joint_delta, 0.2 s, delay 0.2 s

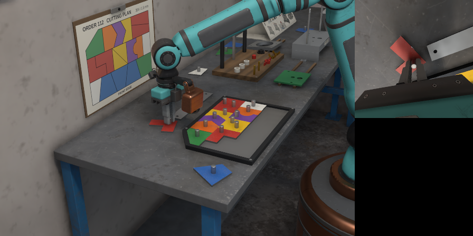R joints -29 17 96 0 68 -130, 706 363 802, 0 0 -100, -35 -94 0, 13. Base. Camera 187 1612 1465, 33 -84 -44, -94 -35 -4

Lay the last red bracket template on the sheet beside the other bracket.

R498487480500528552487 B500500500
